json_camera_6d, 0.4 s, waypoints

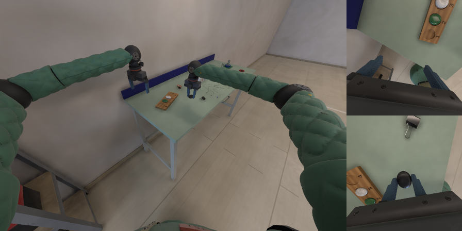R 136 -150 880, 0 74 67, 81 39 -43, 37. L -218 -173 759, 0 74 68, 90 29 -32, 110. Camera 564, 0 -74 -68
{"right": {"position": [0.136, -0.150, 0.880], "rotation": [0.586, -0.545, 0.600, 0.811, 0.394, -0.433], "gripper": 0.037}, "left": {"position": [-0.218, -0.173, 0.759], "rotation": [0.430, -0.609, 0.667, 0.903, 0.291, -0.316], "gripper": 0.110}}

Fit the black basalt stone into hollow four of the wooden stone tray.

{"right": {"position": [0.087, -0.180, 0.906], "rotation": [0.887, -0.313, 0.338, 0.461, 0.599, -0.654], "gripper": 0.034}, "left": {"position": [-0.219, -0.173, 0.759], "rotation": [0.430, -0.608, 0.667, 0.903, 0.291, -0.316], "gripper": 0.110}}
